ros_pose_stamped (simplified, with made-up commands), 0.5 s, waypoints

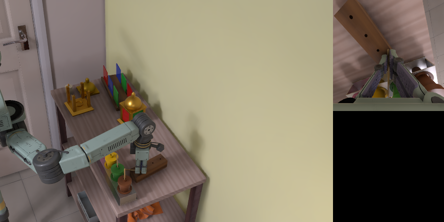R 647 -344 57, -1 0 -100, -44 -90 0, 4. Base. Camera 117 -1295 1288, 42 64 -64, 87 -49 8
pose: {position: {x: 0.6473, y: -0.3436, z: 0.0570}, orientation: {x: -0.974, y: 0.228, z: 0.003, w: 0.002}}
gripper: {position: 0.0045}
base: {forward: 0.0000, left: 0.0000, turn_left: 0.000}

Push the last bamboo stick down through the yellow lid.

pose: {position: {x: 0.6537, y: -0.3464, z: 0.0651}, orientation: {x: -0.974, y: 0.228, z: 0.004, w: 0.002}}
gripper: {position: 0.0000}
base: {forward: 0.0000, left: -0.0002, turn_left: 0.000}
